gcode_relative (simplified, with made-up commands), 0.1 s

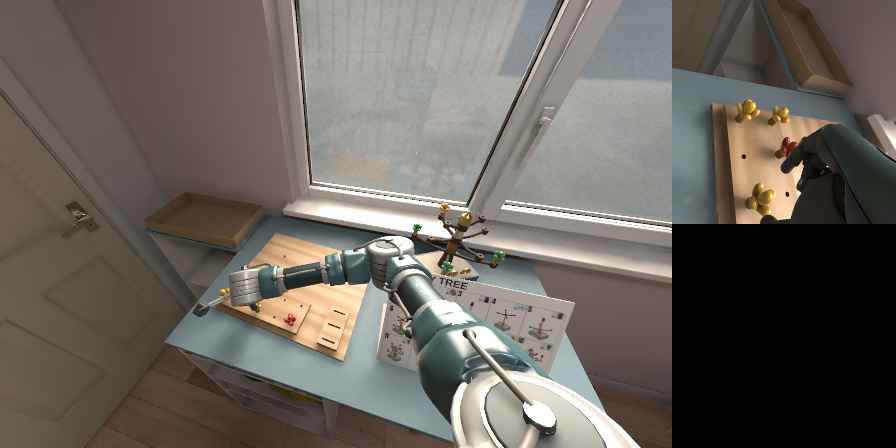R 583 -10 1001, 2 -4 -100, 100 3 2, 29, tips 15 16 124, 15 78 125, 6 43 74, -10 40 66, -22 39 60. Base. Head -30 40. Camera 128 -45 1617, 66 -38 -64, -50 -87 0

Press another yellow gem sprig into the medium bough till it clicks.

G91 G1 X0.1 Y0.1 Z-8.0 A0.0 B0.0 C0.0 S23.1
